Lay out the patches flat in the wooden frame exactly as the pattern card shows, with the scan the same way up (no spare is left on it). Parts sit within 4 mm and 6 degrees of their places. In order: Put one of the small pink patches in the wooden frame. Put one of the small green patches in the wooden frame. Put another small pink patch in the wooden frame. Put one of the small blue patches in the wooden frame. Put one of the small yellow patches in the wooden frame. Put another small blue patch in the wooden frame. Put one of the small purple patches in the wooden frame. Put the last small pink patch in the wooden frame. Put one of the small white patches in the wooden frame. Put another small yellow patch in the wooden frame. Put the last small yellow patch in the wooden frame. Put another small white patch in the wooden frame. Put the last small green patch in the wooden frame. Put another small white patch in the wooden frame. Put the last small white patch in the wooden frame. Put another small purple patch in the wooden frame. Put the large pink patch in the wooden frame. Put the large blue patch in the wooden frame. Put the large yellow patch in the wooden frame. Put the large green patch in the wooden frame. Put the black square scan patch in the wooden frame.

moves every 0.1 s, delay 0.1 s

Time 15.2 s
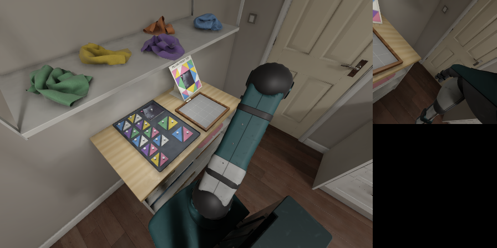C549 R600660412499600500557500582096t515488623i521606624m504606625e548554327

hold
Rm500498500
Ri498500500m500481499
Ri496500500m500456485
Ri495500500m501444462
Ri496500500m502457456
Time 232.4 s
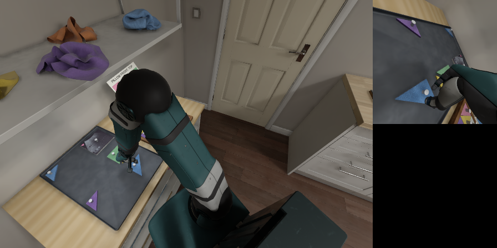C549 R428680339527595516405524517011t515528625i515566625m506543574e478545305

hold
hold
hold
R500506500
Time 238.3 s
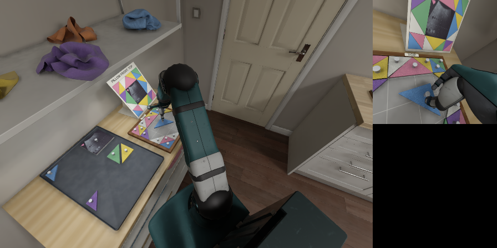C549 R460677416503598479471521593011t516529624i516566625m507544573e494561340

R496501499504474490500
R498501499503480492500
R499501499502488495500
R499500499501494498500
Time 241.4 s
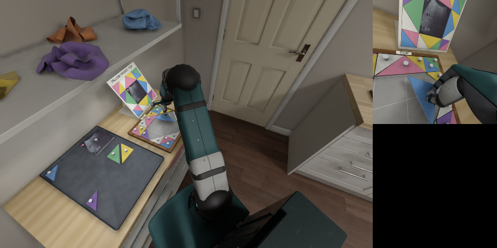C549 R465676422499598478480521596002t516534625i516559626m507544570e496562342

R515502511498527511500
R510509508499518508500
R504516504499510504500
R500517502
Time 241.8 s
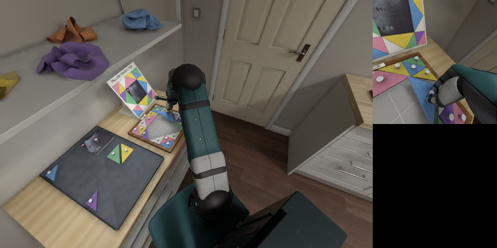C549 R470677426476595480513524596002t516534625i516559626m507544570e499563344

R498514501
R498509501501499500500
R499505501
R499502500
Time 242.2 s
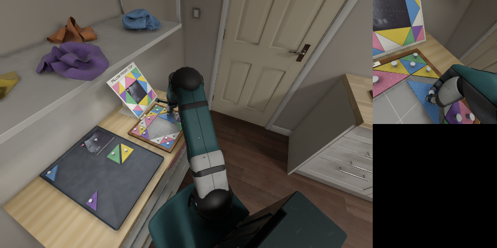C549 R469683427474595481516524596002t516534625i516559626m507544570e499567347

hold
hold
R500501502499498499500
R500501505499497498500
R500501508500496497500
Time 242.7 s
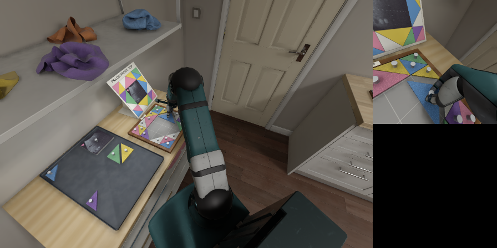C549 R469683427475595480515524596002t516534625i516559626m507544570e498567347

R501501510500495497500
R502501511
R502501511500498499500
R501501507500499499500
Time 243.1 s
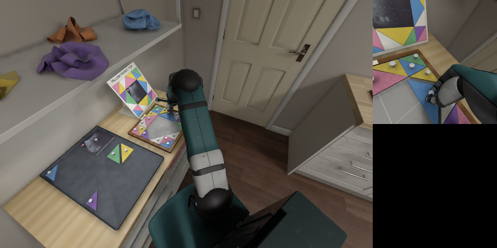C549 R470683431479595479510524597002t516533625i516558626m507544570e498570349

R500501504
hold
hold
hold
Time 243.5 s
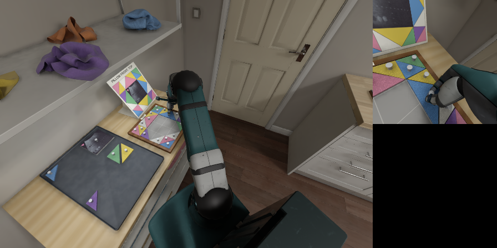C549 R470683433480595478510524597003t516533625i516558626m507544570e498571350

R500500500
hold
hold
hold
R500500500
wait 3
Rt499504499i500497499m500500499
Rt500501500i500499500m500500499
Rt500499500i500501500m500500501
Rt500496500i500503500m500500501
Rt500495499i499506499
Rt499494499i499507499m500500502
Rt499498499i499504499
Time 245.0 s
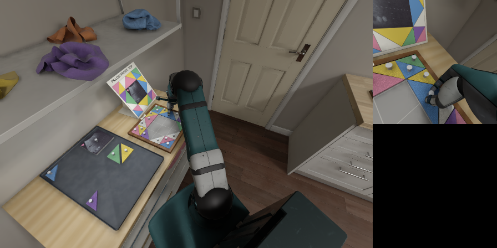C549 R470683433480595478510524597007t516530625i516561626m507544570e499571350

Rt499501500m499500502
R500498500t500501500i500501500m499500502
R500489500
R498479497500499500500
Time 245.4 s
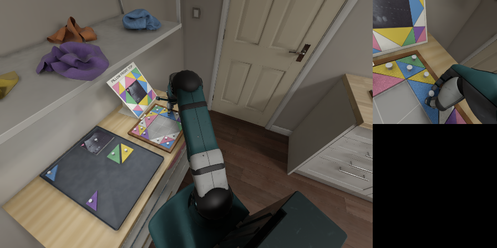C549 R470683433480595478510524597011t515528625i515565625m506544573e499571349

R490471487500496499500m500500501
R480470476500491498500
R468480462500486497500
R460492453500482496500
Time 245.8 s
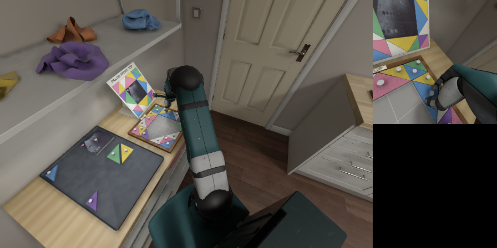C549 R466672428482596477504524597011t515528625i515566625m506544574e498563343

R457499449500481496500
R456500448501480496500
R455500447501479497500
R454500447501479497500
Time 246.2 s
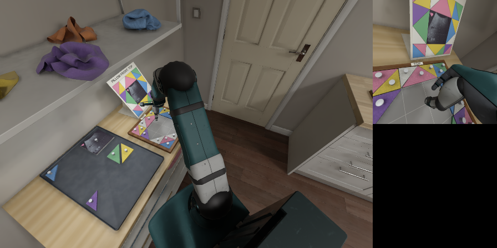C549 R450670408494597475479523595011t515528625i515566625m506544574e491556334

R454501446500479496500
R454500446501478496500
R455500446501478497500
R455501446502478497500
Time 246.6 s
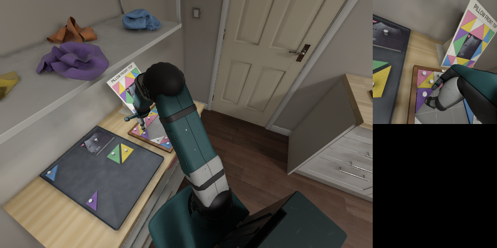C549 R432670387506597477452523585011t515528625i515566625m506544574e484552325

R456506447501478497500
R460511452501480497500
R471520465501486498500
R483524480501492500500
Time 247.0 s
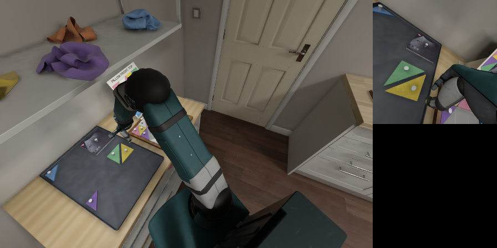C549 R416672367517597483429524566011t515528625i515566625m506544574e476552317

R492518491
R497509496
R499504498
hold
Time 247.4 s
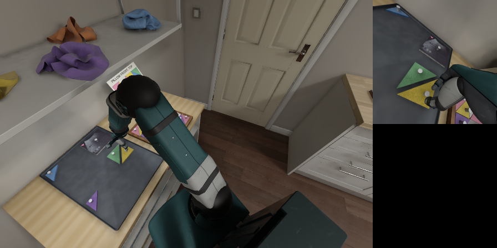C549 R412680362519597485425524561011t515528625i515566625m506544574e471555318

hold
hold
R500500500
R500505500
R500510500
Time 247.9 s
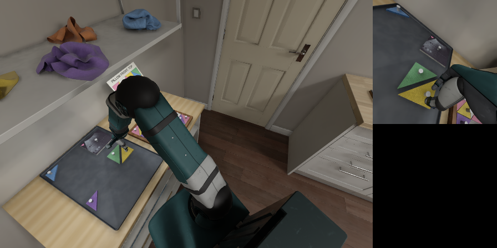C549 R411680362518597485425524562011t515528625i515566625m506544574e471556318

R500512500
R500511500t499506500i500495500
R500507500
R499503500t500506500
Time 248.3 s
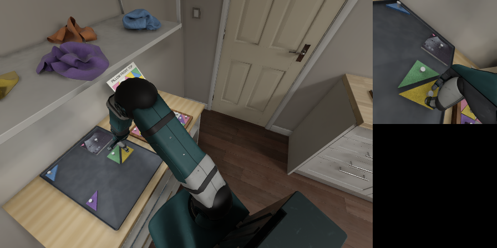C549 R411685361518597485425524562010t515529625i515565625m506544574e469558319

Rt500505500i500495500
R500501500t500505500i500495500
Rt500502499i500499499
Rt501504498i501498498m500500498
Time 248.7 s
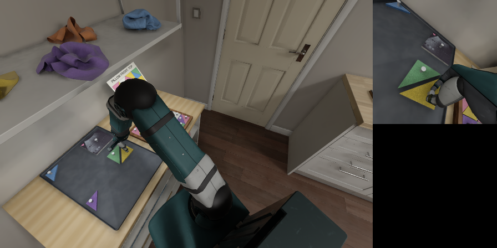C549 R411685362518597485425524562003t515534625i515560626m506544574e468559320

Rm500500497
hold
R500498500i500497500m500500497
R501489501
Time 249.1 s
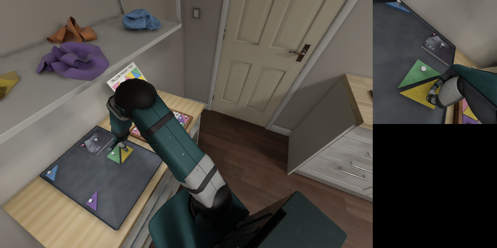C549 R411686361518597485425524562002t515535624i516561625m506544572e468559320

R505478503500501500500
R517471510499506500500
R531471519499511500500
R543481528499515501500
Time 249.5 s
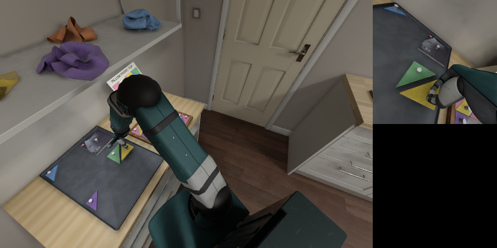C549 R414678363518597484427524564002t515535624i516561626m506544570e473554318

R552493533499518501500
R556499535499519501500
R558500536499520501500
R558500536499520502500
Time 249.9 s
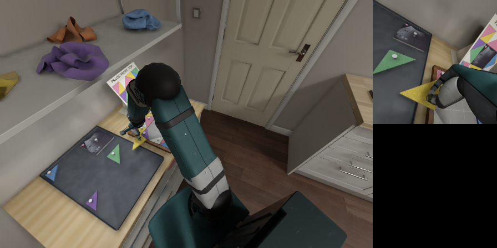C549 R433673375511597479444524579002t515535624i516561626m506544570e484549320

R559501537499520502500
R559501537499520501500t500502500m500500499
R559502536499520501500
R555507533500518502500
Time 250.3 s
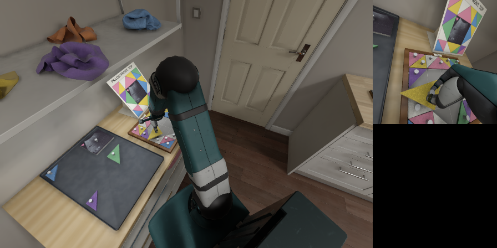C549 R456673389501597475469524592002t515535624i516561626m506544570e494548325

R548514528500516501500
R532521519500510501500
R516524510
R505518503500501500500
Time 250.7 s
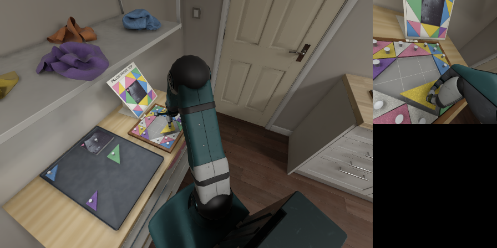C549 R474678399494597475489524596002t515534625i516560626m506544569e500552332

R502508501
R501502500
R501501500
hold
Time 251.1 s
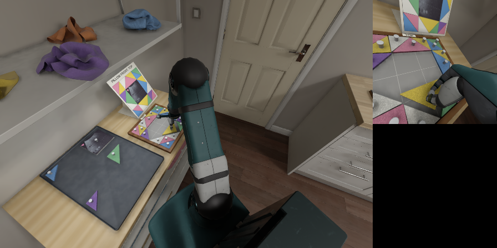C549 R475683400493597475490524596003t515534625i516560625m506544569e500555336

hold
R504501499500498499500
R507501499500497498500
R510501498
R511501497501499499500
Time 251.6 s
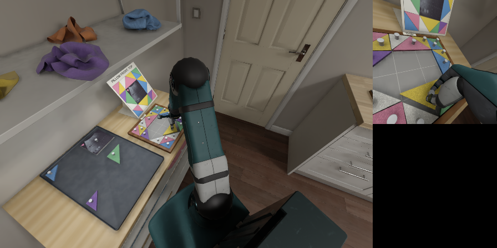C549 R477683400495597475488524596003t515534625i516560625m506544569e501554336

R510500498
R508500498500500499500
R505501499
R503501500
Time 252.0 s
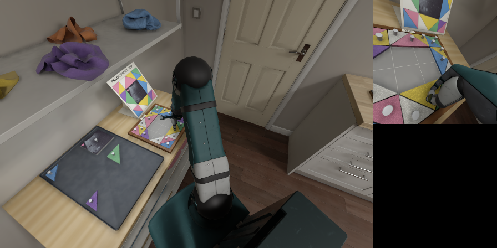C549 R480683399497597476488524596003t515534625i516560625m506544569e502553335

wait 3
Rt500502500i500499500
Rt500501500i500501500
Rt500498500i500502500
Rt500496500i500504500
hold
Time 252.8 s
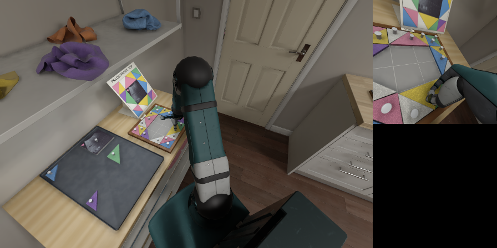C549 R481683399497597475488524596004t515533625i516561625m506544569e502554335

Rt500497500i499503500
Ri499503500
R500500500i499503500
R500494500t500499499i499505500
R500484500t500499500
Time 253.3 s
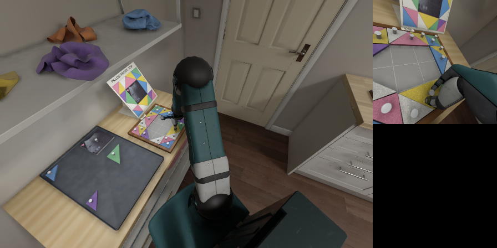C549 R481683399497597475488524596009t515530625i515563625m506544569e502554335

R493474496500499500500t500498500i500501500m500500502
R479467489500497501500t500499500i500499500
R463472481500495502500i500498500m500500502
R449486474499492502500m500500502
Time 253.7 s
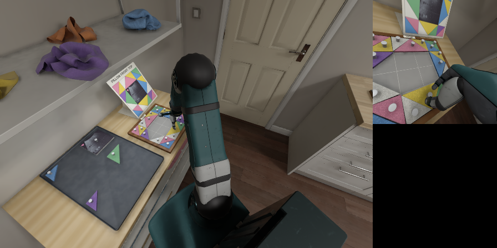C549 R477674397497597476486524596012t515528625i515567625m506544570e502548328

R441497470499491503500m500500502
R437500469499491503500m500500502
R436500468499491503500m500500502
R435500467499491503500
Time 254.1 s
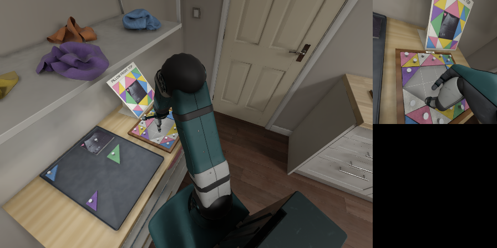C549 R455670386497597475474524594011t515528624i515566625m506544572e495546322

R435500467499491503500
R436501467499492503500
R436501467499492503500
R435500466498492503500
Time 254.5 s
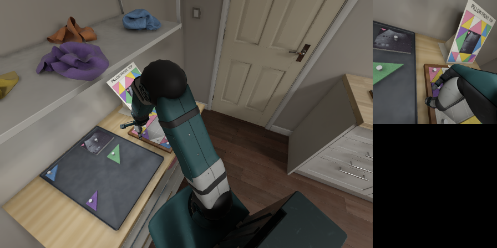C549 R430670374496596473461524589011t515528624i515566625m506544574e485548318

R437503467498493503500
R439507468498494503500
R450515474499495503500
R467523482
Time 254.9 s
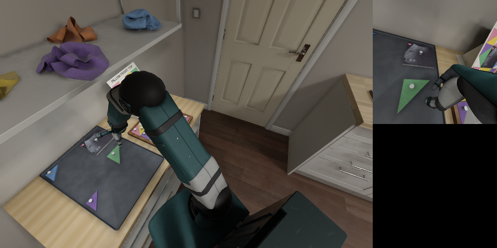C549 R405671361496595470451525584011t515528624i515566625m506544574e473553315

R483523490500499502500
R493515496500500501500
R498507498
hold
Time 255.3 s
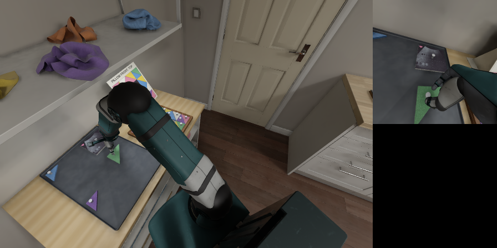C549 R396679357495595469448524582011t515528624i515566625m506544574e466559316

hold
R500501500
hold
hold
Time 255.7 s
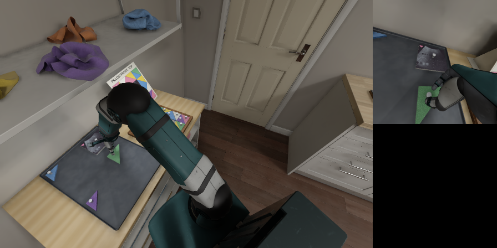C549 R395680356495595469448524582011t515528624i515566625m506544574e465559316

hold
R500505500
R500510500
R500513500
R500511500t500505500i500496500
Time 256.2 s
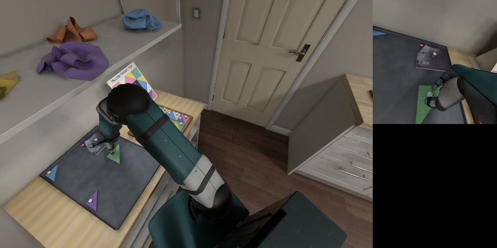C549 R395682356495595469448524582011t515528624i515566625m506544574e464560317

R500507500
R500503501t500505500i500496500
Rt500505500i501495500
R501501500t500504500
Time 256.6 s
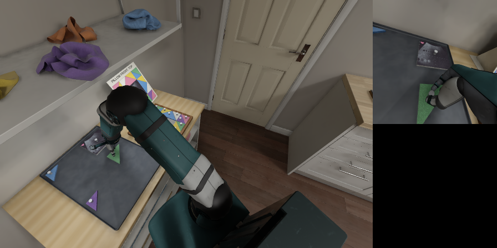C549 R395685356495595469448524582005t515532624i515562625m506544574e463562318

Rt500499500i501495500
Rt500503499i500497499
Rm500500498
Rt500507499i500497499m500500497
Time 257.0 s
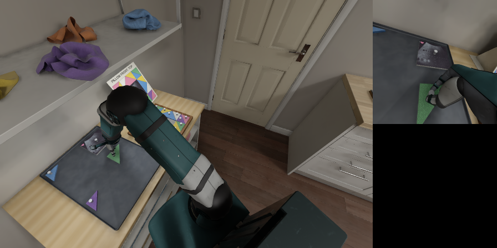C549 R395686357495595469448524582003t515533625i516559626m506544574e463562318

R500499500t500506499
R501491501501497499500t500505499m500500497
R503483501503492498500
R508485502507483496500
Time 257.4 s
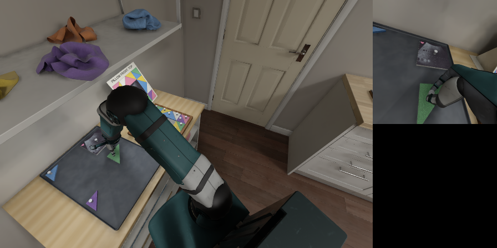C549 R396684356496595469447524582002t515535625i515560626m506544571e464562318

R513493502510474493500
R516499503513469491500
R517500503513466490500
R518500502513466490500
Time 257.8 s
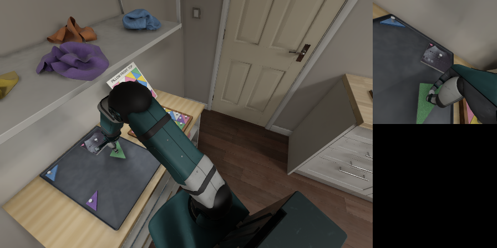C549 R401681358512598484425520563002t515535625i515560626m506544570e467558316

R517500502513468491500
R514503502511474493500
R511506502508481494500
R506510504504490496500
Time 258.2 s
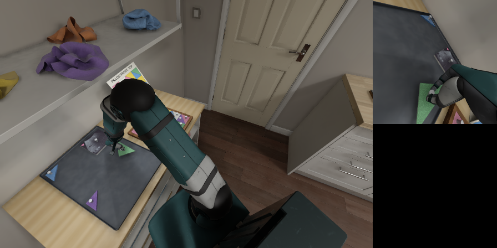C549 R408681360526596511407522529002t515535625i515560626m506544570e468556316

R503512505
R501510504500501500500
R501505503
hold
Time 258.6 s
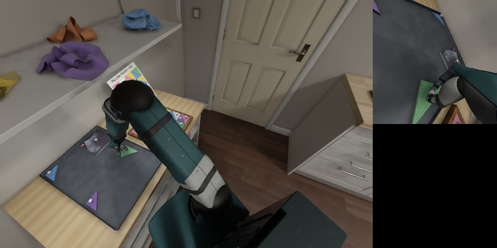C549 R410685361528595516405525521002t515535625i516560626m506544570e467559317

R500501501
hold
R500501500
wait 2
Rt500502499i500498499
Rt501500500i500499500
Rt500498500i500502500
Rt500496500i499505500
Rt500495500i499506500
